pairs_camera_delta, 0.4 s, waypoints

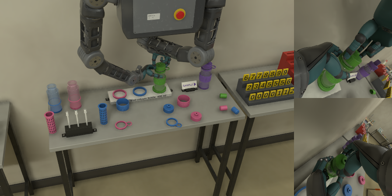R 79 -192 1888, 1 80 59, 90 -27 35, 53, tips 15 12 124, 24 80 125, 6 80 125, -10 43 55. L 76 -151 1920, 94 19 28, 11 61 -78, 60, tips 15 -9 125, 24 -84 125, 6 -84 125, -10 -43 56. Base. Camera 1213, 1 -79 -62

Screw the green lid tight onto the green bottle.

R: position x=-1 y=+0 z=+0 rotation rx=+0.1 ry=-2.1 rz=-1.7 grip=+19 thumb thumb_x=+0 thumb_y=-9 thumb_z=+0 index index_x=+0 index_y=+10 index_z=+0 middle middle_x=+0 middle_y=+11 middle_z=+0 ring ring_x=+0 ring_y=-1 ring_z=+4 | L: position x=+0 y=+0 z=+0 grip=-14 thumb thumb_x=+3 thumb_y=-41 thumb_z=-10 index index_x=-2 index_y=+21 index_z=-3 middle middle_x=-1 middle_y=+21 middle_z=-5 ring ring_x=+0 ring_y=+0 ring_z=+0 | base forward=+0 left=+0 turn_left=+0.0
